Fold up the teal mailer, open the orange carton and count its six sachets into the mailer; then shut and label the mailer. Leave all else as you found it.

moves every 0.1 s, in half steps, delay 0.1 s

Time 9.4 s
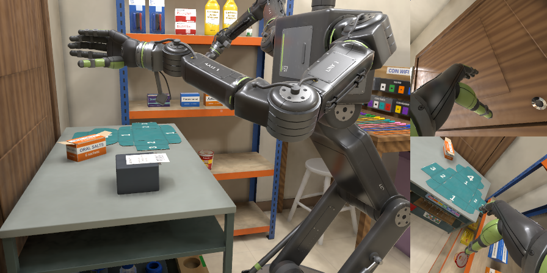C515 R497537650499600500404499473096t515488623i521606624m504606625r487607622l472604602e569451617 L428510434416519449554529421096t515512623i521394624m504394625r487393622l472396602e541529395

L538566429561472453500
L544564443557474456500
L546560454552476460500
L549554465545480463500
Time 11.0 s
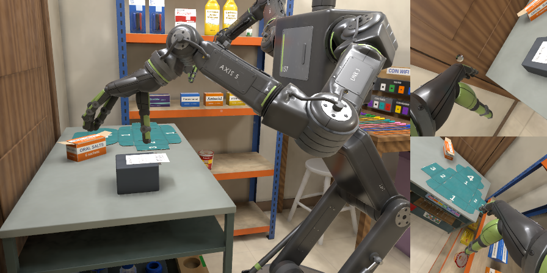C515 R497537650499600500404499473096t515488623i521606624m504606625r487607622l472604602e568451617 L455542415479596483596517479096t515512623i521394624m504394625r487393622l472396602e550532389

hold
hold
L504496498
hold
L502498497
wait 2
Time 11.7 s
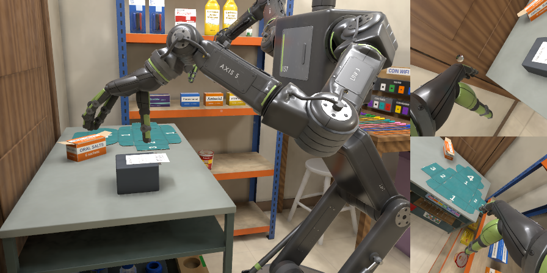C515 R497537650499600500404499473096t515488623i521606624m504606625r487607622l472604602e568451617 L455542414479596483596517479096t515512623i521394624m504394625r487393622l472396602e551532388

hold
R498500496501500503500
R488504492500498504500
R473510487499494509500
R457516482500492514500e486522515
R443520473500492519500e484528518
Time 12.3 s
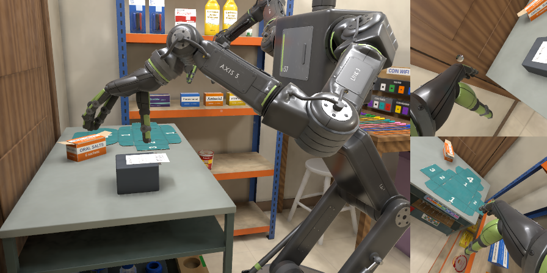C515 R492538648494600500405494471096t515488623i521606624m504606625r487607622l472604602e567455619 L455542414479596483596517479096t515512623i521394624m504394625r487393622l472396602e551532388

R432524466498492522500e483540523
R421524457497492527500e479550525
R409524449499492528500e475556524
R401522439499492531500e470562524
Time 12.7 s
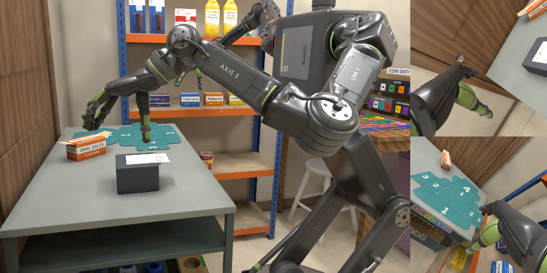C515 R477543641479598497408480466096t515488623i521606624m504606625r487607622l472604602e564462623 L455542414479596483596517479096t515512623i521394624m504394625r487393622l472396602e551532388

R394520428498492532500e463566521
R392516417499494531500e455574519
R388512404498496529500e449578513
R390506394497498527500e442580506
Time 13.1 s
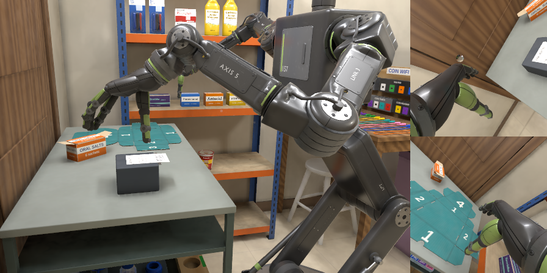C515 R450548623456589494419457461096t515488623i521606624m504606625r487607622l472604602e552480628 L455542414479596483596517479096t515512623i521394624m504394625r487393622l472396602e551532388

R394500380498496522500e436578497
R401492365497494519500
R408486351498492515500
R418478338499490509500
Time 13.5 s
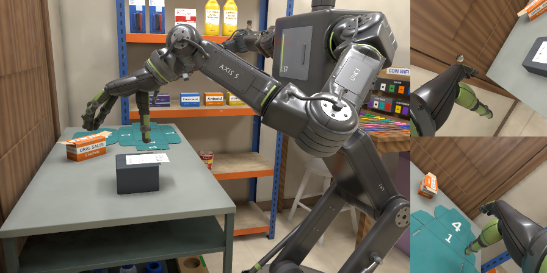C515 R429549600444582491426445460096t515488623i521606624m504606625r487607622l472604602e541493627 L455542414479596483596517479096t515512623i521394624m504394625r487393622l472396602e551532388

R434472332500486504500e414562457
R450470330503482499500e415556448
R467474332507478493500e416548439
R483480342513476487500e418540431
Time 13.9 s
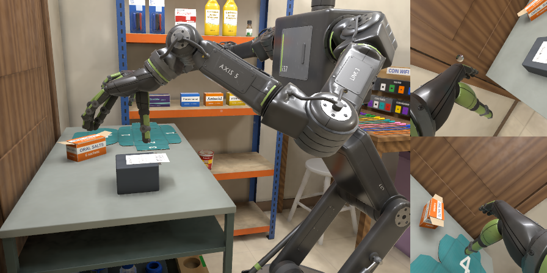C515 R413544558444581484433444451096t515488623i521606624m504606625r487607622l472604602e518510614 L455542414479596483596517479096t515512623i521394624m504394625r487393622l472396602e551532388

R501486354516474482500e423532427
R519496374520472477500e434524429
R530500393521470475500e443520430
R538502411521468475500e452516434
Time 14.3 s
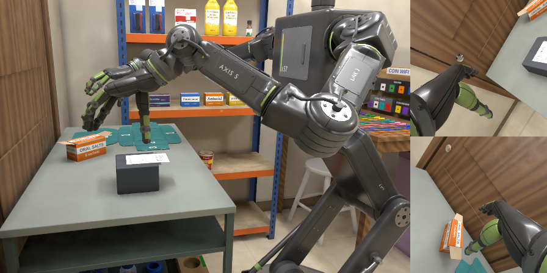C515 R414543528461591486438463431096t515488623i521606624m504606625r487607622l472604602e504515599 L455542414479596483596517479096t515512623i521394624m504394625r487393622l472396602e551532388

R546500420520466477500e458514435
R550498432517466477500e464506441
R552496441516466479500e469504445
R552494448515466481500e473506445
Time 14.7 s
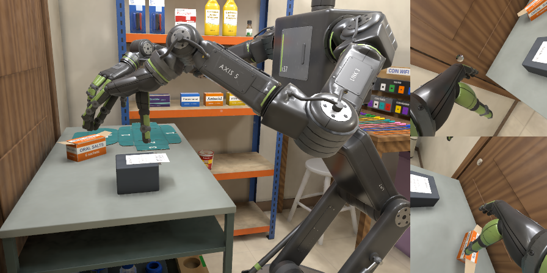C515 R424544513479597491451481415096t515488623i521606624m504606625r487607622l472604602e497517589 L455542414479596483596517479096t515512623i521394624m504394625r487393622l472396602e551532388

R551492457511468483500e477506450
R547490464510470485500e484502459
R541488474508474488500e485500464
R535488479505478492500e487500468
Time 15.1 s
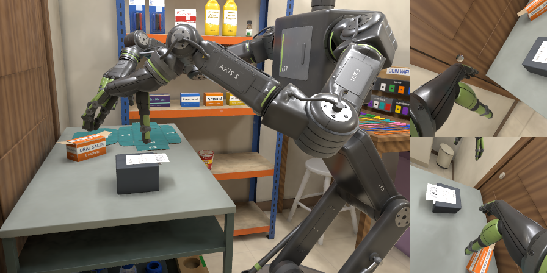C515 R436542502495600498475496403096t515488623i521606624m504606625r487607622l472604602e492518577 L455542414479596483596517479096t515512623i521394624m504394625r487393622l472396602e551532388

R527492484504482493500
R519492489502488494500
R512496496502494497500
hold
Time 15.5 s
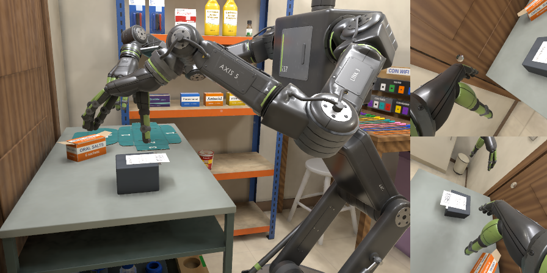C515 R441541499500600500486500401096t515488623i521606624m504606625r487607622l472604602e491518573 L455542414479596483596517479096t515512623i521394624m504394625r487393622l472396602e551532388

hold
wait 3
R504496500
R504494500
hold
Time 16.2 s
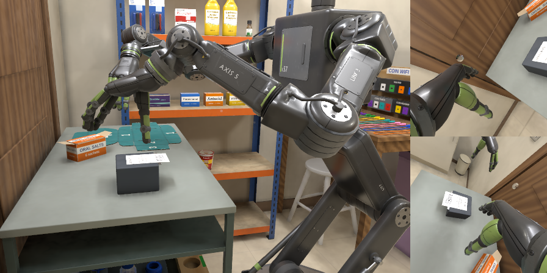C515 R442541499500600500487500401096t515488623i521606624m504606625r487607622l472604602e491517574 L455542414479596483596517479096t515512623i521394624m504394625r487393622l472396602e551532388

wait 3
Li501500500r500508501l500502501
Li502500500m501500500r500538496l502520507
Li502500500m502500500r502563471l505551498
Lm502500500r502553450l507562471
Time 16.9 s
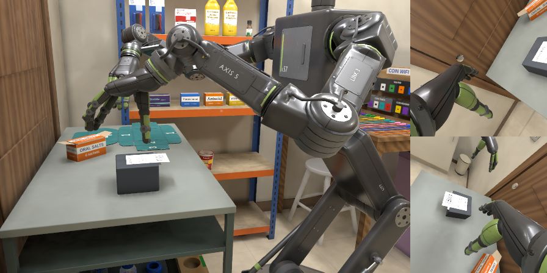C515 R442540499500600500487500401096t515488623i521606624m504606625r487607622l472604602e491517574 L455542414479596483596517479096t515512623i522395624m505394625r487419621l473408608e551532388

Lr502526452l505541452
Lr501505473l502514464
Ll500500483
hold
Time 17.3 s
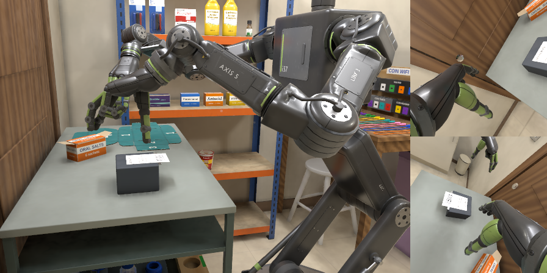C515 R442540499500600500487500401096t515488623i521606624m504606625r487607622l472604602e491517574 L455542414479596483596517479096t515512623i523394624m506394625r490460568l478462564e551532388

Lr500500498l500499497
Ri501500500r500492501l500499501 Ll501500498
Ri502500500m501500500r500462496l502480507 Ll501500499
Ri502500500m502500500r502437471l505448498
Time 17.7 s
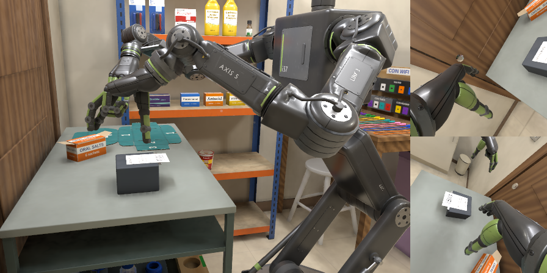C515 R442540499500600500487500401096t515488623i522605624m504606625r487593623l472599605e491517574 L455542414479596483596517479096t515512623i523394624m506394625r490460566l479461560e551532388

Rm502500500r502447450l507438471
Rr502474452l505459452
Rr501495473l502486462
Rl500500483
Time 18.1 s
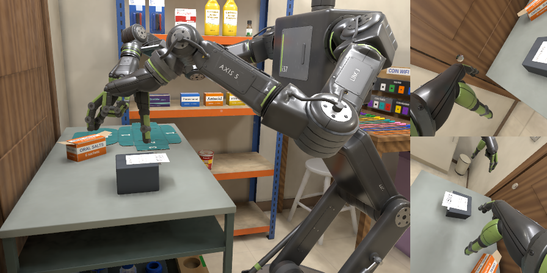C515 R442540499500600500487500401096t515488623i523606624m506606625r490540569l478538565e491517574 L455542414479596483596517479096t515512623i523394624m506394625r490460566l479461560e551532388

Rr500501497
Rr500500499l500501497 B500497497
Rr500500499l501500498 B499488487
Rl501500499 B498475473
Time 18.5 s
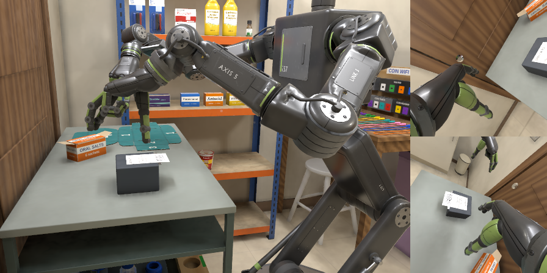C515 R442540502500600501485501401096t515488623i523606624m506606625r490540567l478539560e492517577 L454542417479596484596517478096t515512623i523394624m506394625r490460566l479461560e549532391

B497463460
B495454451
B494447444
B494444440
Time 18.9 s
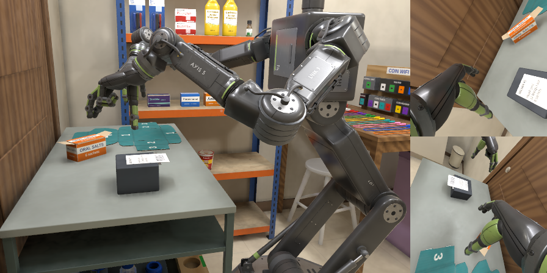C515 R440541544500600500471500404096t515488623i523606624m506606625r490540566l479539560e501517610 L440542458477596487592517464096t515512623i523394624m506394625r490460566l479461560e530532417

B494445440
B494449445
B495455452
B496464462
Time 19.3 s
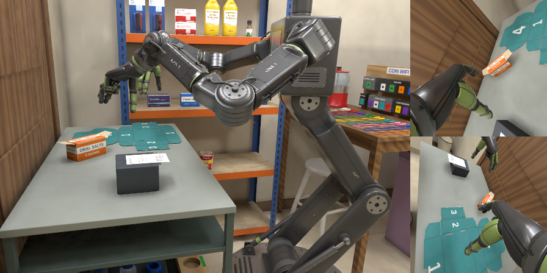C515 R448541592500600500455500411096t515488623i523606624m506606625r490540566l479539560e518517646 L432542507475596491584517449096t515512623i523394624m506394625r490460566l479461560e514532451

B498476474
B499488487
hold
hold
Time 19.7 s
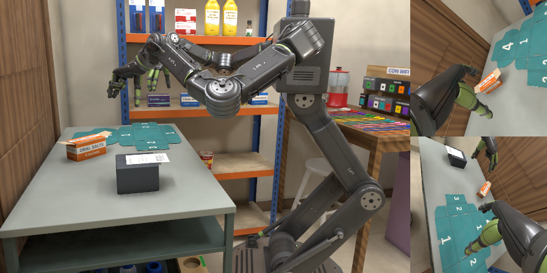C515 R451541605500600500451500413096t515488623i523606624m506606625r490540566l479539560e524517655 L432542521475596492582517445096t515512623i523394624m506394625r490460566l479461560e511532461

hold
hold
hold
hold
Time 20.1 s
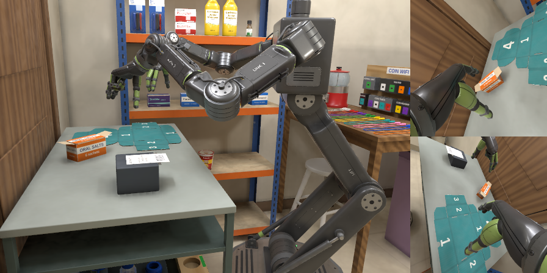C515 R451540604500600500451500413096t515488623i523606624m506606625r490540566l479539560e524517655 L432542521475596492582517445096t515512623i523394624m506394625r490460566l479461560e511532461

hold
hold
R492530497t500502501i501497501m500498500 L470518502t500498501i500503501m500502500
R483564501t500505501i500493501m500495500 L441538507t500488501i500508501m500512500
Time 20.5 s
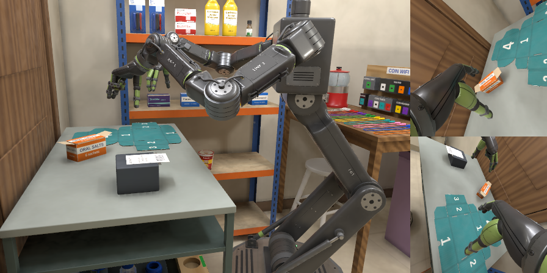C515 R450543604500600500451500413096t515488623i523605624m506606625r490540566l479539560e524518655 L429543521475596492582517445096t515512623i523395624m506394625r490460566l479461560e510532462

R479578503t500504501 L429546511t500489501
R478574505t500505501m500495500 L427544510t500494500i501505500m500505500
R480574501t500506501i500499500m500498500 L430542510t500498500i501504500m500503500
R482574503t500516502i500494501m500494500r500501498l500501498 L431542508t500491501i500505501m500505500r500499499l500499499
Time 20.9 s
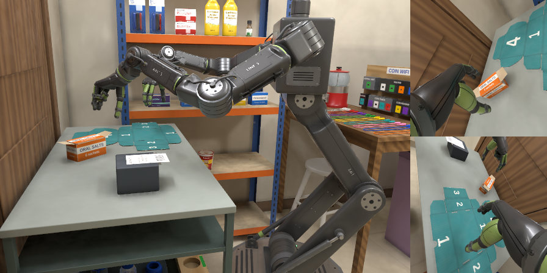C515 R445558605501600500451500413091t515493624i523598625m506600625r490540566l479539560e524523652 L415553523475597492582516445083t515502624i524403625m506404625r490460566l479461560e506532470

R481572500t500505501i500497501m500497500r500500499l500501500 L431540508t500499500i500502500m500502500r500499500
R483568501t500496499i500501500m500499500r500500501 L435540508i500501500
R490540501499500502500r500500501l500500501 L461524506r500500501
R497510501
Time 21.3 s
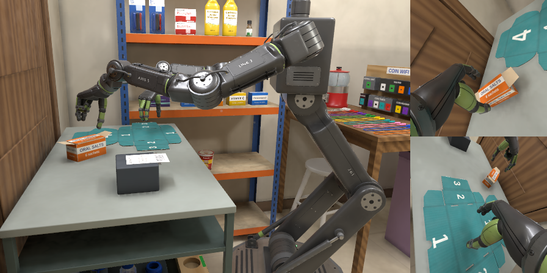C515 R441574605501600500451501413084t515498625i523597626m506597625r490540566l479540559e523529646 L400562524475597492582516445078t515499624i524406626m506407625r490459566l479461559e500529482

hold
L504496498
hold
hold
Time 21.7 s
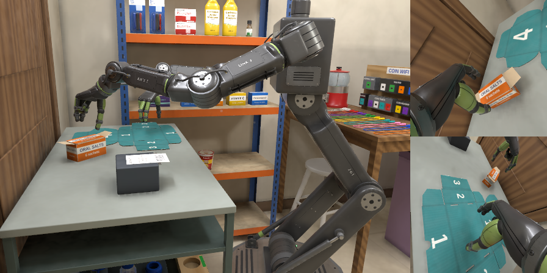C515 R441574605500600500451500413088t515495624i523598626m506598625r490540566l478539560e523529645 L399562524475596492582517445079t515500624i524406626m506406625r490460566l479461559e500528484

R503498499 L502498501
hold
L503496502
hold
L503496502
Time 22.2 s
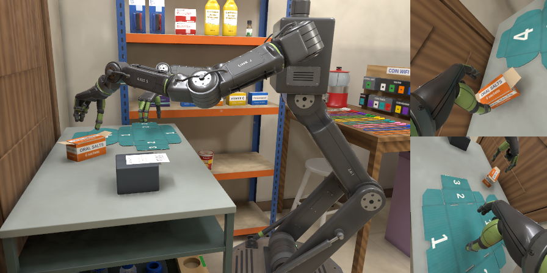C515 R441574605500600500451500413088t515495624i523598626m506598625r490540566l478539560e523529645 L399562525474596492582517445079t515500624i524406626m506406625r490460566l479461559e500528484

hold
hold
hold
R498536499500502500500 L500536504
R494570498500504500500 L497572508
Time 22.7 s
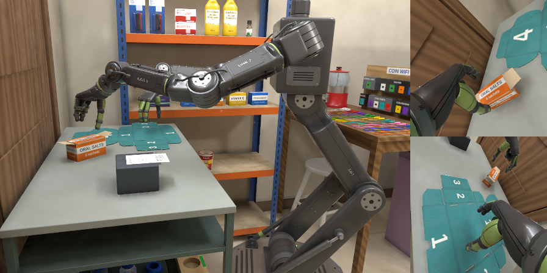C515 R441574605500600500451500413088t515495624i523598626m506598625r490540566l478539560e523529645 L399562525474596492582517445079t515500624i524406626m506406625r490460566l479461559e500528484

R496570500 L498578506
R500548500 L502560501
R503524499 L504534500
L503506499
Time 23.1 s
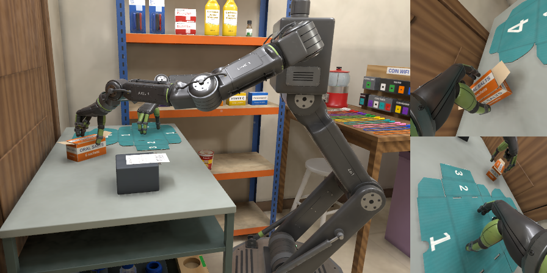C515 R440589605500600500449500414088t515495624i523598626m506598625r490540566l478539560e523534640 L398579526475596492582517445079t515500624i524406626m506406625r490460566l479461559e501532489

hold
hold
R503504499 Lt500494500i500504500m500505500
R503508499
